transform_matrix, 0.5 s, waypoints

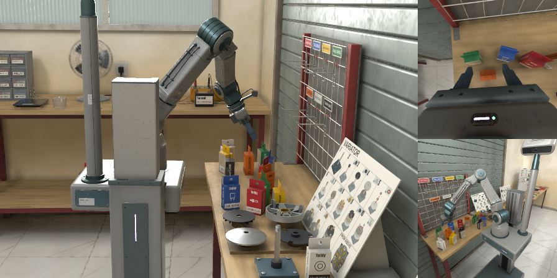R 357 -388 166, 5 -50 -87, -100 -8 -1, 69. Base. Camera -1767 -249 674, 97 2 -24, 2 -100 1
matrix: 0.069 -0.996 0.047 0.357 -0.862 -0.084 -0.499 -0.388 0.502 -0.006 -0.865 0.166; gripper: 0.069
base: 0.000 0.000 0.000

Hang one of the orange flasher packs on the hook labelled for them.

matrix: 0.079 -0.996 0.048 0.358 -0.866 -0.092 -0.492 -0.375 0.494 -0.003 -0.869 0.146
